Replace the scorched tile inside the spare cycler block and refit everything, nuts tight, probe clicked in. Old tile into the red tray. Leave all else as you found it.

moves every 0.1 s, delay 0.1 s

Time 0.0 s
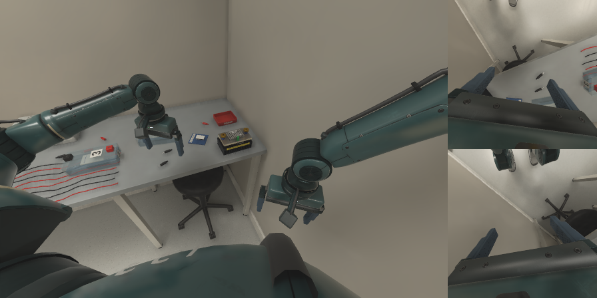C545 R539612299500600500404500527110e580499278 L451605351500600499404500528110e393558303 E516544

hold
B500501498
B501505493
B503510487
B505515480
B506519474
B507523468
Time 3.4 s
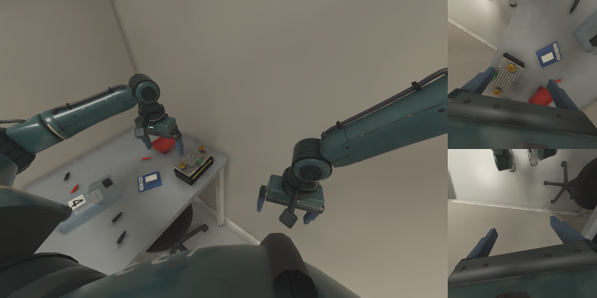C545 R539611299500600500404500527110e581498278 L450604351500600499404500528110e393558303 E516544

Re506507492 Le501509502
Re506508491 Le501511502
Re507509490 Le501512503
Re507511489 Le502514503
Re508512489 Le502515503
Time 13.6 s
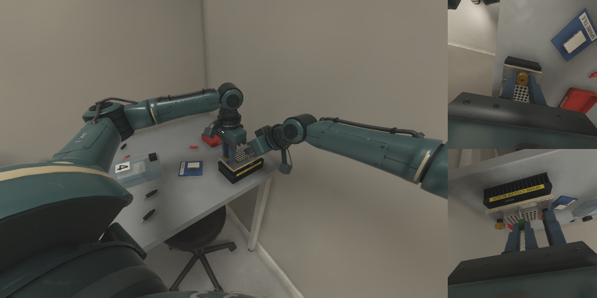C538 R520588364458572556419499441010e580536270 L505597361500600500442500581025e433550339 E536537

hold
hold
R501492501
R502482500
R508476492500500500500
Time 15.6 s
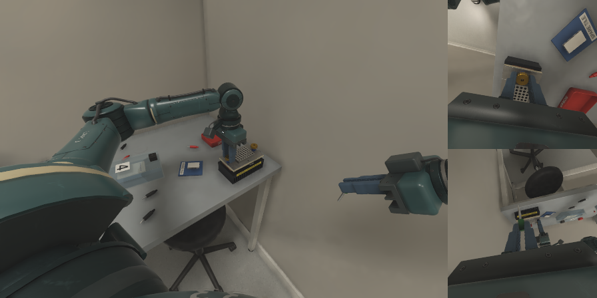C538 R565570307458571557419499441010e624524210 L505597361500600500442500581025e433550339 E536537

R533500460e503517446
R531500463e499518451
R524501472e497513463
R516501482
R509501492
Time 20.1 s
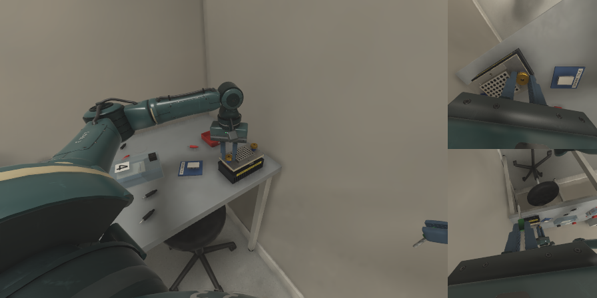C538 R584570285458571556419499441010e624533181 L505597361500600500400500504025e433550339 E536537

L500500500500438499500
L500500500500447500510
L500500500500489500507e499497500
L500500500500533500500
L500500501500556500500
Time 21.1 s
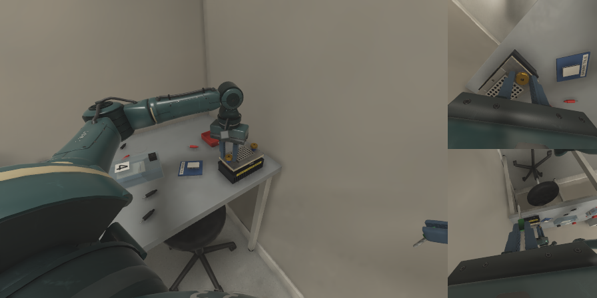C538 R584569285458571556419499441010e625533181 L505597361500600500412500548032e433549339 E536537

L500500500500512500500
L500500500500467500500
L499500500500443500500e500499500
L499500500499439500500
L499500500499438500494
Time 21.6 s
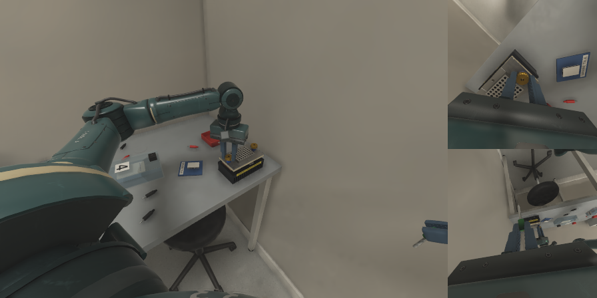C538 R584570285458571556419499441010e624533181 L505597361500600500404500527025e433550339 E536537

L500500500499437500500
L500500500500438500500e500500500
L500500500500446500510
L500500500500488500507
L500500500500533500500
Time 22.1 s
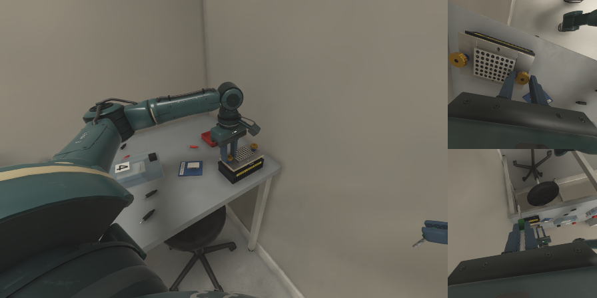C538 R584570285458571556419499441010e625533181 L505597361500600500426500433033e433550339 E536537

L500500500500557500500
L500500500500562500500e499497500
L500500500501561500500
L500500500501561500500
L500500500500561500500
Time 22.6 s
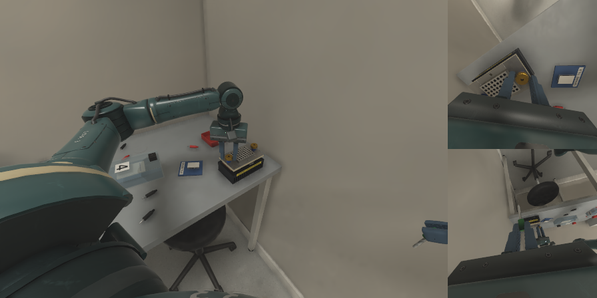C538 R584570285458571556419499441010e624533181 L505597361500600500404500528031e433549339 E536537

L500500500500553500488
L500500500500512500500e499496500
L500500500500467500500
L499500500500443500500
L500500500499439500500
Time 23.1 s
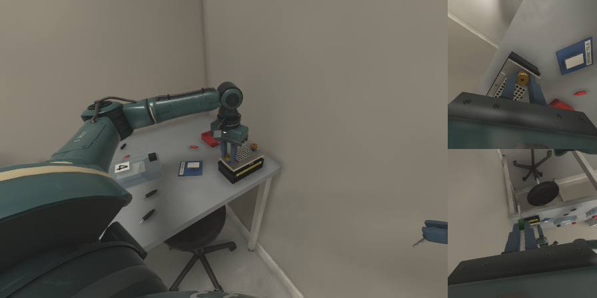C538 R584570285458571556419499441010e624533181 L505597361500600500412500547025e432549339 E536537

L500500500499439500494
L500500500499438500500e500499500
L500500500500439500500
L500500500500447500510
L500500500500488500506
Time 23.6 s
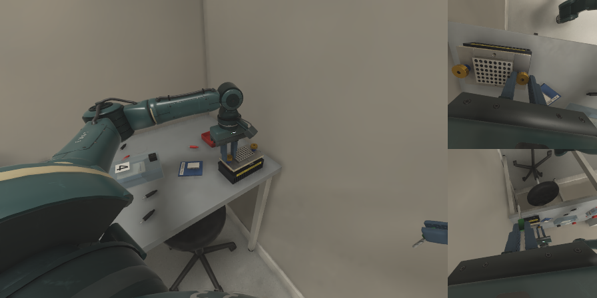C538 R584570285458571556419499441010e625533181 L505597361500600500418500442025e433550339 E536537

L500500500500533500500
L500500500500557500500
L500500500500561500500e499497500
L500500500501561500500
L500499501501562500500
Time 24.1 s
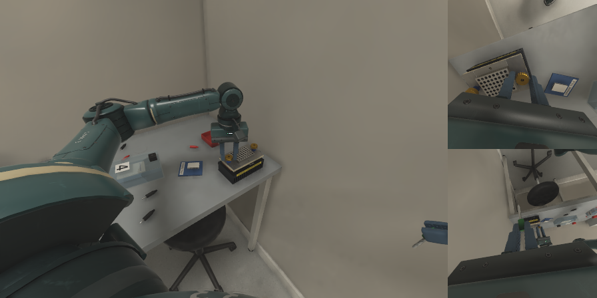C538 R584570285458571556419499441010e625533181 L505597361500600500400500506031e433550339 E536537

L500500500500561500500
L500500500500554500488
L500500500500512500500e499497500
L500500500500467500500
L499500500500443500500
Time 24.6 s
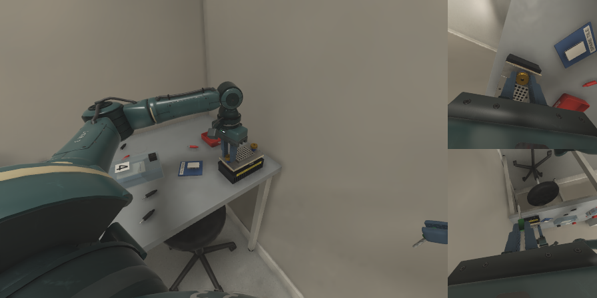C538 R584570285458571556419499441010e625533181 L505597361500600499424501565025e433549339 E536537

L499500500500438500500
L500500500499438500500
L500500500499438500500e500500500
L500500500499439500500
L500500500499442500500
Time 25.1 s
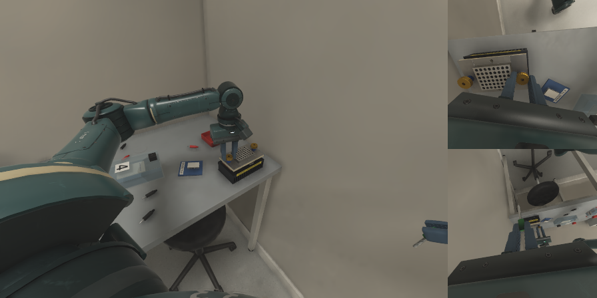C538 R584570285458571556419499441010e625533181 L505597361500600500408500460025e433550339 E536537

L500500500500463500500
L500500500500486500500
hold
hold
L500500500500525500510
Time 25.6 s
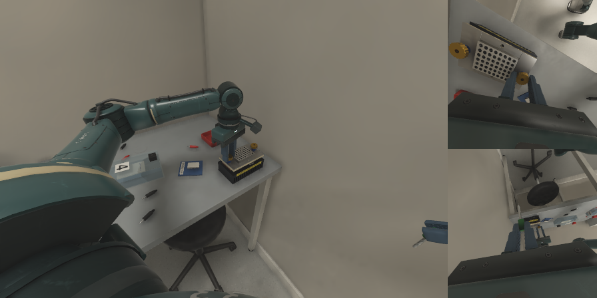C538 R584570285458571556419499441010e625533181 L505597361500600500434500425025e433550339 E536537

L500500500500550500506e499496500
L500500500500561500500
L500500501501561500500
L500501500501561500500
L500500500501562500500
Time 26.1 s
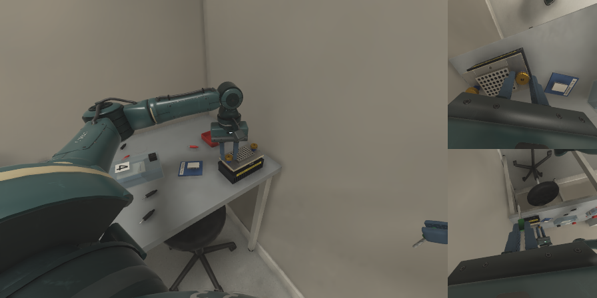C538 R584570285458571556419499441010e625533181 L505597361500600500400500505031e433550339 E536537

L500500500501562501500e499497500
L500500500500554501488
L500500500500512500500
L500500500500466500500
L499500500499443500500
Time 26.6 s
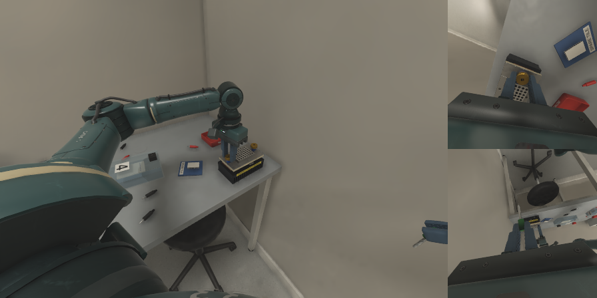C538 R584570285458571556419499441010e624533181 L505597361500600500423500564025e433549339 E536537

L499500500499439500500e500500500
L499500500500439500500
L500500500500438500500
L500500500499439500500e500500500
L500500500499447499510
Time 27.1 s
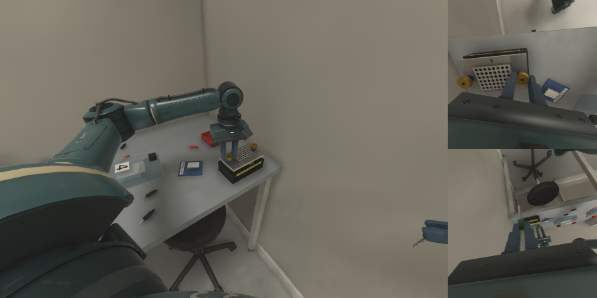C538 R584570285458571556419499441010e625533181 L505597361500600500408500460025e433550339 E536537

L500500500500488500506
L500500500501533500500
L500500500501556500500
L500500500500561500500e499497500
L500500500500562500500
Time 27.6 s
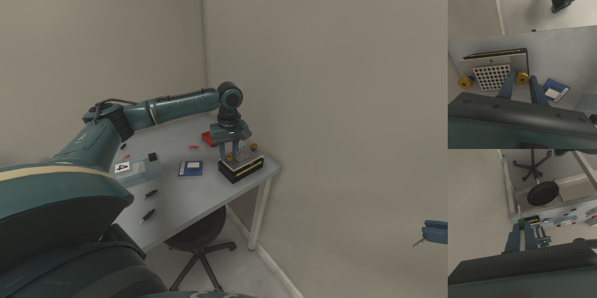C538 R584570285458571556419499441010e625533181 L505597361500600500401500483031e433550339 E536537

L500499500501562500500
L500500500501562500500
L500500500500553501488
L500500500500512501500e500498500
L500500500500467500500
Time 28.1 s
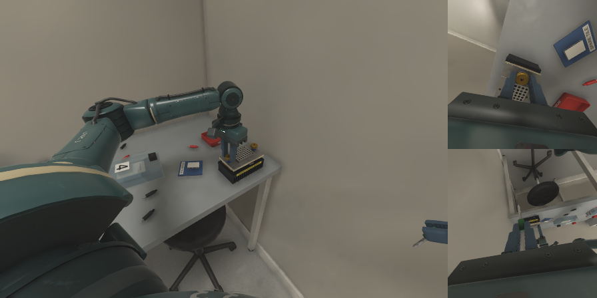C538 R584570285458571556419499441010e624533181 L505597361500600500433500574026e433550339 E536537

L499500500500444500500
L499500500499439500500e500501500
L500500500499438500500
L500500500500438500500
L500500500500439500500e499498500
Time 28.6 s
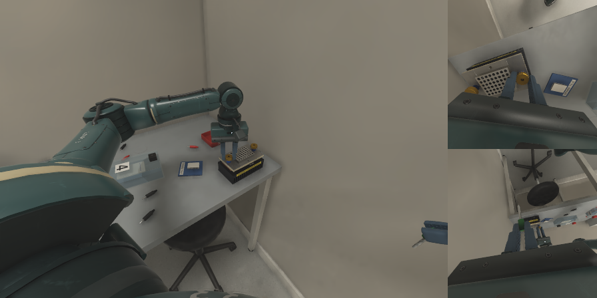C538 R584570285458571556419499441010e625533181 L505597361500600500402500482025e433550339 E536537

L500500500499446500510
L500500500500487500506
L500500500500533500500
L500500500500557500500
L500500500500562500500
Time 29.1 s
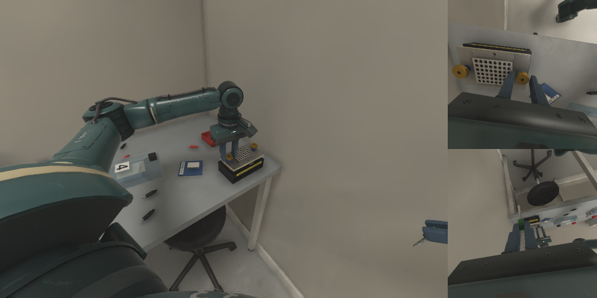C538 R584569285458571556419499441010e625533181 L505596361500600500407500462031e433550339 E536537

L500500500501561500500e499496500
L500500500501562500500
L500500500500561500500
L500500500500553500488
L500500500500512500500
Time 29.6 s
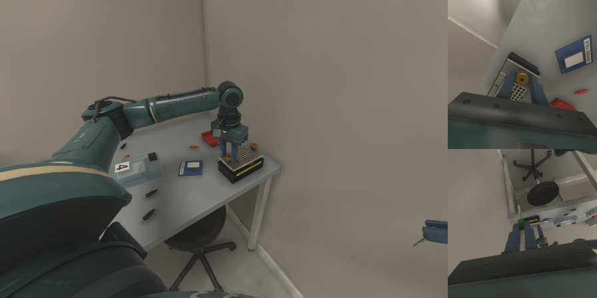C538 R584569285458571556419499441010e625533181 L505596361500600500425500566031e433549339 E536537

L500500500500467500500
L500500500500443500500e500500500
L500500500499438500500
L500500500499439500500
L500500500499438500500e500499500
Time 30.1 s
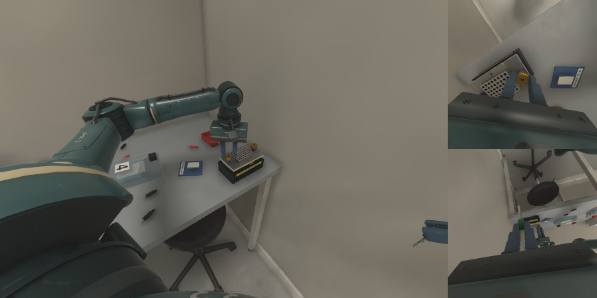C538 R584570285458571556419499441010e625533181 L505597361500600500400500504025e433550339 E536537

L500500500500438500500
L500500500500446500510
L500500500500488500506
L500500500500534500500
L500500500500557500500
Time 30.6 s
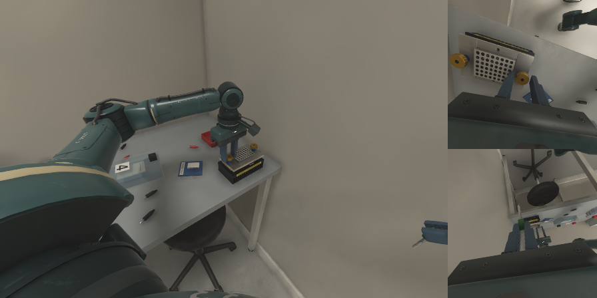C538 R584570285458571556419499441010e625533181 L505597361500600500418500443031e433550339 E536537

L500500501501561500500e499497500
L500500501501561500500
L500500500500562500500
L500500499500561500500
L500500500500554500488e499497500
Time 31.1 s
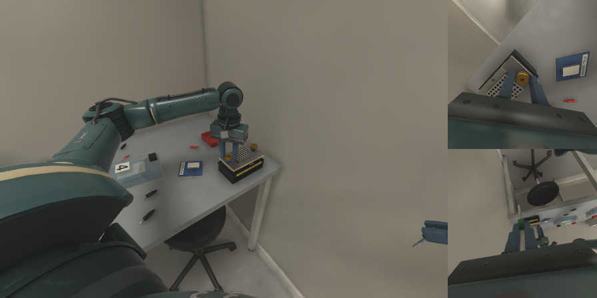C538 R584570285458571556419499441010e625533181 L505597361500600500413500549031e433550339 E536537

L499500500500512500500
L500500500500467500500
L499500500500443500500
L500500500500438500500
L500500500499438500500e500499500
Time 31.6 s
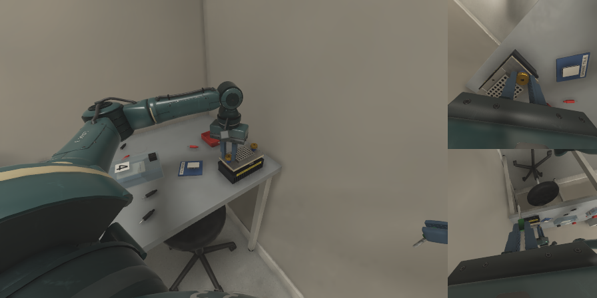C538 R584570285458571556419499441010e624533181 L505597361500600500403500526025e432550339 E536537

L500500500499439500500
L500500500499439500500
L500500500500447500510
L500500500500488500506
L500500500500534500500
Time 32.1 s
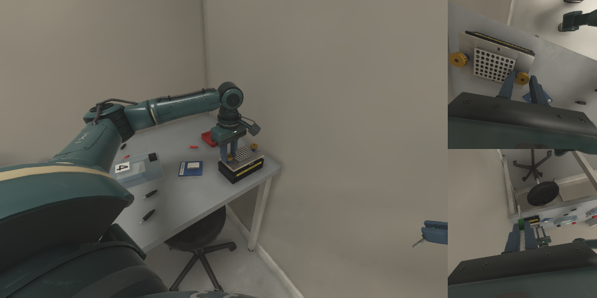C538 R584570285458571556419499441010e625533181 L505597361499600500426500433034e433550339 E536537

L500500500500556500500e499497500
L500500500500561500500
L500499500501562500500
L500500500501562500500
L500500500500562500500e499497500
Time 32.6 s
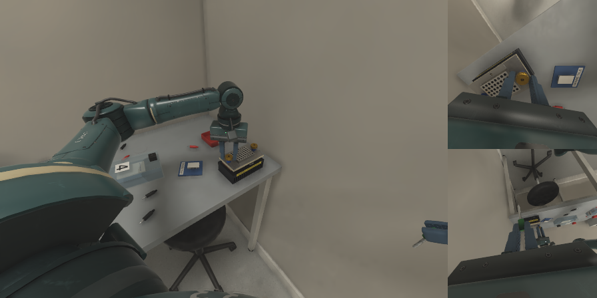C538 R584570285458571556419499441010e625533181 L505597361500600500404500527031e433550339 E536537

L500500500500554500488
L500500500500511500500
L500500500500467500500
L500500500500443500500
L500500500499439500500e500499500
